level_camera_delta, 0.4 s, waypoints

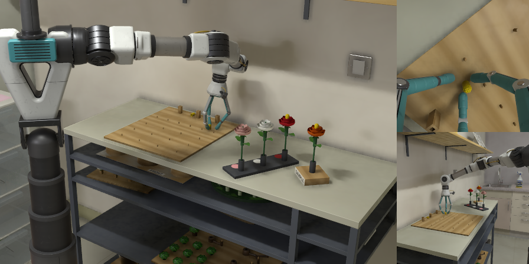R 65 902 2222, -13 99 2, -97 -13 19, 29, tips 0 -22 200, 18 10 200, -18 10 200. Base. Camera 927, 0 39 92, 100 -1 0

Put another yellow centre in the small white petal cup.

R494496502497500487501t500500499i500500500m500500500 B500500500
